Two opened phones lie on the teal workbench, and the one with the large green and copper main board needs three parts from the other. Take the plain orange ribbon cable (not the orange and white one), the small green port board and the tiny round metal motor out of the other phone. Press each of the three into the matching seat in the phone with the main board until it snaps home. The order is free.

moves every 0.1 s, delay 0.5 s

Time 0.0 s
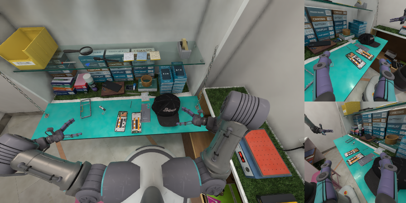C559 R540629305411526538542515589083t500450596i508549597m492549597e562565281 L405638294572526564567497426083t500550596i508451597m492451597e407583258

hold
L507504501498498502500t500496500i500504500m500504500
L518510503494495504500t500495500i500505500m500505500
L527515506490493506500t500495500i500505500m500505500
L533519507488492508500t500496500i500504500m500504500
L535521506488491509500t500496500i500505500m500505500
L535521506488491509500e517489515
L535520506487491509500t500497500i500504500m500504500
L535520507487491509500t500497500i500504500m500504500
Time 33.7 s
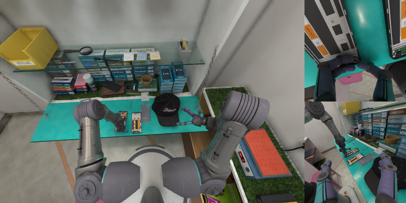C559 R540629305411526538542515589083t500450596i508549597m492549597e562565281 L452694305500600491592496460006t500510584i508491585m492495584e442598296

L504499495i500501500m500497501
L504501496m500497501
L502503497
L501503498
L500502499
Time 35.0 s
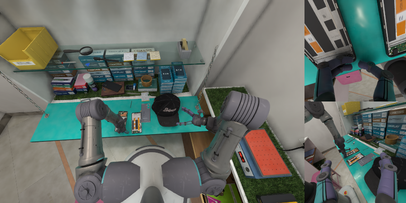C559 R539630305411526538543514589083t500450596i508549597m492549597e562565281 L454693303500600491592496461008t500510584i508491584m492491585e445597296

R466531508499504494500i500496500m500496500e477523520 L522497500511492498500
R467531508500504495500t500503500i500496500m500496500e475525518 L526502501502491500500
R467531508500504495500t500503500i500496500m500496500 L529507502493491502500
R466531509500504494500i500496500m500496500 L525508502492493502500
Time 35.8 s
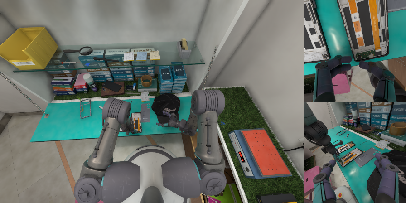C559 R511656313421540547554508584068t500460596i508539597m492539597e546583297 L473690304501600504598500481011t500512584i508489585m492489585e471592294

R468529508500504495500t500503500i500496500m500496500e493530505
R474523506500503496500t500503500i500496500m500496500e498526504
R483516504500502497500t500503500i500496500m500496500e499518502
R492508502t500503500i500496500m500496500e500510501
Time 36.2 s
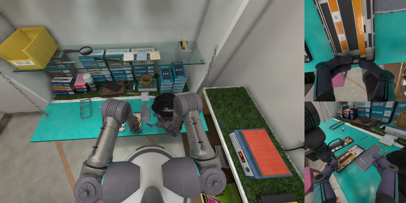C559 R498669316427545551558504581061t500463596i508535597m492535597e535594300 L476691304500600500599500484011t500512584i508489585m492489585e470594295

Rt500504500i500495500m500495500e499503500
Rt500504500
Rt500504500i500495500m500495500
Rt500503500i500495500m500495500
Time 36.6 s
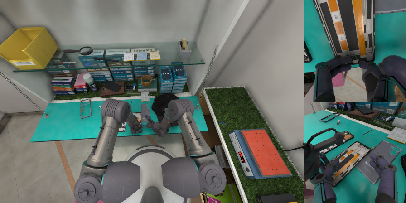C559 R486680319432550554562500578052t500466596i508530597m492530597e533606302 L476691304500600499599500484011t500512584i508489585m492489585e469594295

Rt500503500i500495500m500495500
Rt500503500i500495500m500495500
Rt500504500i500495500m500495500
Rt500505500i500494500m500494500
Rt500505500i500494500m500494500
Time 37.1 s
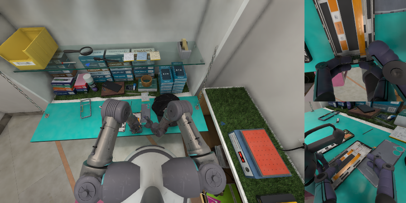C559 R486681319432550554562500578042t500471596i508524597m492524597e532607302 L476692304500600499599500484011t500512584i508489585m492489585e469595295

Rt500505500i500494500m500494500
Rt500506500i500494500m500494500
Rt500506500i500494500m500494500
Rt500506500i500494500m500494500
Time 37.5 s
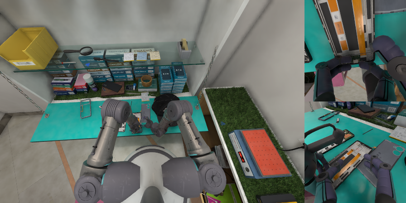C559 R486681319432550554562500578034t500474596i508519597m492519597e532607302 L476692304500600499599500484011t500512584i508489585m492489585e469595295

Rt500506500i500494500m500494500
Rt500506500i500494500m500494500
Rt500506499i500494499m500494499
Rt500506499i500495499m500495499
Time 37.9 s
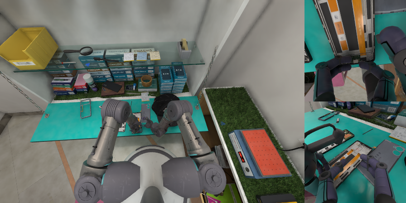C559 R486681319432550554562500578019t500481596i508512597m492512597e532607302 L476692304500600499599500484011t500512584i508489585m492489585e469595295

R499500501t500506500
R491504503t500505500i500498500m500498500
R483509506t500505500e495512499
R477512508t500502500e499521500 Le499500500
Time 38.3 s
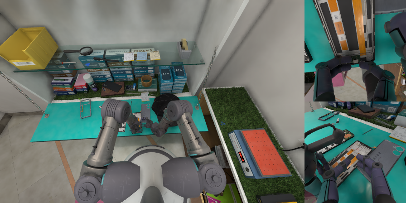C559 R486681319432550554562500578007t500488596i508506597m492506597e532607302 L476692304500600499599500484011t500512584i508489585m492489585e469595295

R476513510t500506497i500495498m500495498e499523499 L500500500
R482515507t500511494i500491495m500491495e499522498 L501504500501500500500
R489516503t500515491i500487493m500487493e501523498 L501508500
R496512501t500507496i500494497m500494497e504516499 L500506500
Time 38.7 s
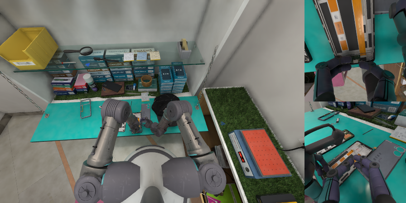C559 R483682320432550554562500578000t500494596i508502597m492502597e531609302 L476692304500600499599500484011t500512584i508489585m492489585e469595295

R499507501t500501500i500499500m500499500e503509499 L500503500
R500504500e501505499 L500502500
R501503500e502504500 L500502500
Rt500502499e501503500
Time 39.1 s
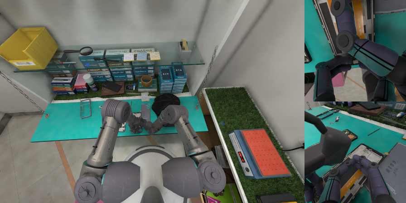C559 R474689324432550554562500578000t500498594i508499596m492499596e531619301 L476693304500600500599500484011t500512584i508489585m492489585e470596295

R500503499
Lt500501502
hold
Rt500502499 Lt500499502i500502501m500501501
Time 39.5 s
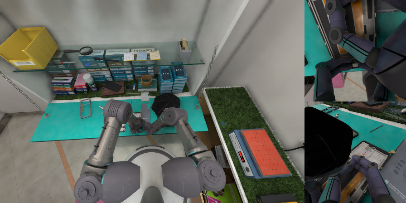C559 R474691324432549554562500578000t500497595i508500596m492498595e532622301 L476694305500600500599500484010t500511583i508489585m492489584e470597296

Rm500501501 Lt500496501i500505500m500504500
Lm500505500
Lt500497501i500505500m500505500
Lt500502501i500505500m500500501
Rt500501499 Li500505500
L500503500t500499499i500501499m500502499
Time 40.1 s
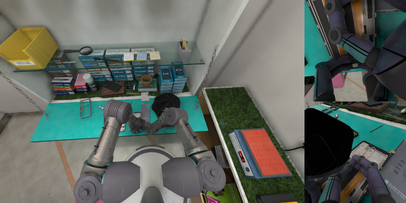C559 R473691324432549554562500578000t500497595i508500596m492498595e532622301 L476694305500600500599500484009t500510583i508490585m492490585e470597296

Lt500496498i500502498m500505498
Lt500493496i500503497m500507497
Lt500493496i500504497m500508496
Lt500492496
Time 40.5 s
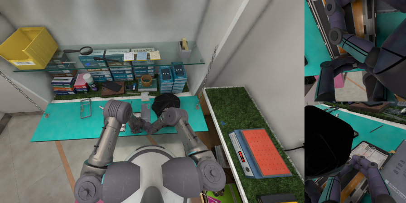C559 R473691324432549554562500578000t500497595i508500596m492498595e532622301 L476694305500600500599500484003t500508583i508496585m492492585e470597296

L500503500i500502499m500509496
Rm500502501
hold
hold
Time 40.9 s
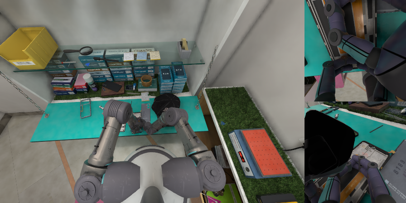C559 R473691324432549554562500578000t500496595i508500596m492498595e532622301 L476694305500600500599500484001t500508582i508499582m492492584e470597296

Rt500501499 L500500500
hold
L499499500
L499498500t500492495i500502499m500511495
Rm500502501 L500497500
L500496500t500495498i500503499m500505498
L500496500t500495498i500504499m500504499
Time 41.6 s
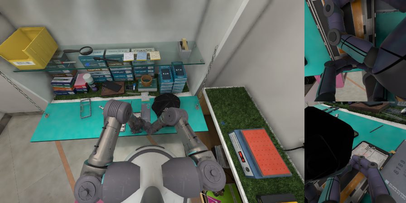C559 R473691324432549554562500578000t500496595i508499596m492498595e532622301 L476694305500600500599500484000t500507583i508500582m492491585e470597296

hold
Lt500495497i500505498m500504498
Lt500495497m500505498
R500500500500500500500 Lt500495497
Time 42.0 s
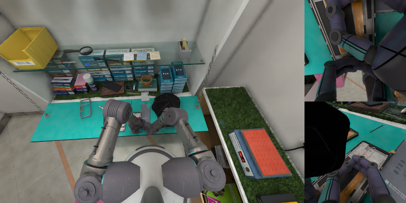C559 R473691324432549554562500578000t500496595i508499596m492498594e532622301 L476693305500600500599500484000t500502581i508500582m492499582e470595295

Lt500495497
Lt500495497
Li500504498
Li500503498
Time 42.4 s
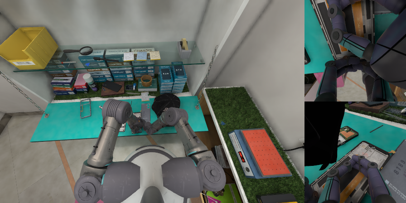C559 R473691324432549554562500578000t500496594i508499596m492499595e532622301 L476692305500600500599500484000t500501581i508501582m492500583e470595295

Lt500499499i500501500m500501499
Rt500501499 Lt500502501i500498502m500499501
hold
Li500499500
Lt500501500i500498500m500499500
Lt500505501i500494501m500495501
Lt500508501i500490501m500491500
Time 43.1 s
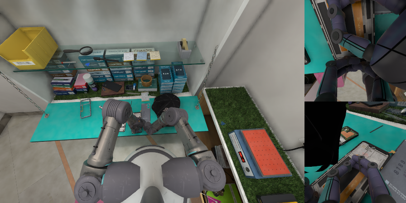C559 R473691324432549554562500578000t500496594i508499596m492499595e532622301 L476692304500600500599500484000t500501582i508501583m492500583e470595295

Lt500508501i500490501m500491500
Lt500505500i500494500m500494500
Lt500502500
hold
hold
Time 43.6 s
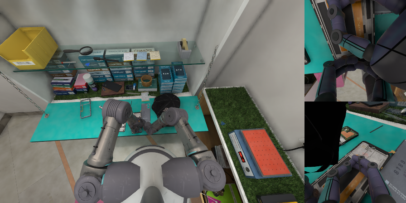C559 R473691324432549554562500578000t500496594i508499596m492499595e532622301 L476692304500600500599500484003t500508584i508494585m492494585e470595295

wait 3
R500501500 L500502499
L500504499
R500502500 L500503500
L500502500
L500502500
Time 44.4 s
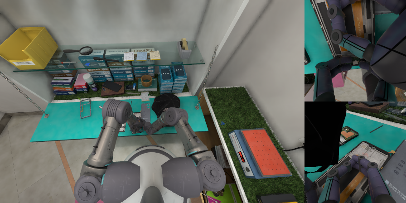C559 R473691324432549554562500578000t500496594i508499596m492499595e532622301 L476692304500600500599500484011t500512584i508489585m492489585e470595295

hold
hold
Lt500498500i500502500m500502500
Rm500502501 L500501500t500495500i500505500m500505500
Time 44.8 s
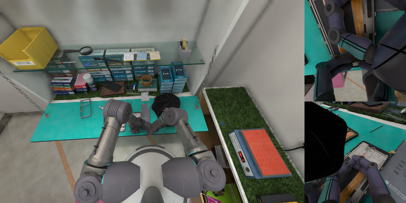C559 R473691324432549554562500578000t500496594i508499596m492499594e532622301 L476694304500600500599500484011t500512584i508489585m492489585e470596296

L500502500
L500503500i500505500m500505500
Lt500502500i500504500m500500501
Li500504500
Lt500499500i500500499m500502500
Lt500495498i500502499m500504499
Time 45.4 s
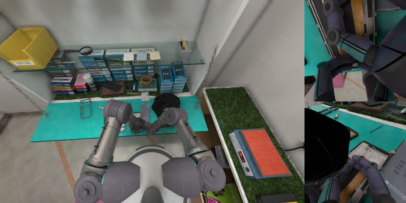C559 R473691325432549554562500578000t500496594i508499596m492499594e532622301 L476694304500600500599500484005t500509583i508493584m492492584e470597296

Lt500492496i500504497m500507497
L500503500t500492495i500505497m500508496
Lt500491495m500509496
hold
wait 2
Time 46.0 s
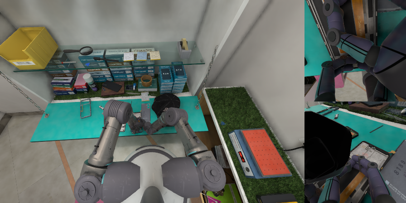C559 R473691325432549554562500578000t500496594i508499596m492499594e532622301 L476694305500600500599500484003t500509583i508497583m492492584e470597296

L500500500
hold
L499500500t500491494i500502500m500511495
L499499500
L500498500
L500498500t500490493i500503499m500512494
hold
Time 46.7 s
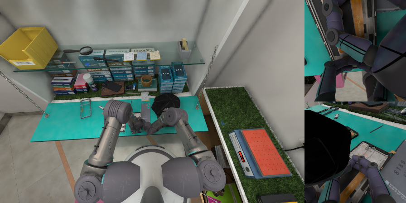C559 R473691324432549554562500578000t500496594i508499596m492499594e532622301 L476694304500600500599500484000t500507583i508501581m492492585e471597296

hold
Li500503498m500513492
hold
hold
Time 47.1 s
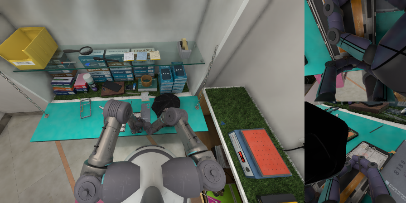C559 R473691324432549554562500578000t500496594i508499596m492499594e532622301 L476693304500600500599500484000t500507584i508501582m492492586e470596295

L500499500
L500498500
L500497500
hold
L500499500
hold
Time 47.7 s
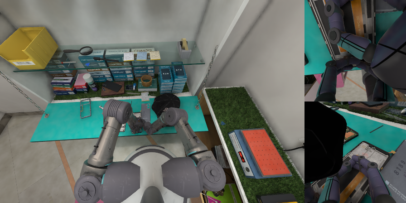C559 R473691324432549554562500578000t500496594i508499596m492499594e532622301 L476693304500600500599500484000t500507584i508502582m492492586e470596295

hold
hold
Lm500514490
hold
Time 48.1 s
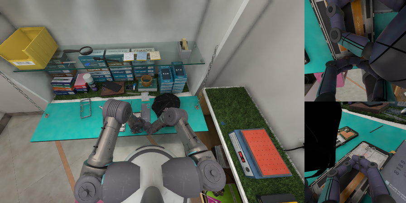C559 R473691324432549554562500578000t500496594i508499596m492499594e532622301 L476692304500600500599500484000t500507584i508502582m492491586e470595295

hold
L500500500499500504500
Rt500500499 L500499500499500508500
L500499500499500509500
